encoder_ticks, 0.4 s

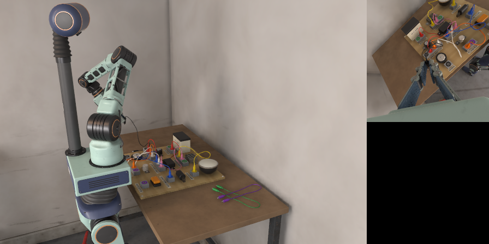R joints -50 48 56 95 112 -91 -24, 213 469 234, 57 -20 -80, -47 -87 -12, 11. Torso joints 452. Base. Camera -200 -1309 873, 38 86 -35, 91 -41 -1
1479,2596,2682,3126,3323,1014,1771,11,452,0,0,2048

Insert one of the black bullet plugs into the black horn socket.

1463,2644,2638,3272,3270,1070,1832,0,452,0,0,2048
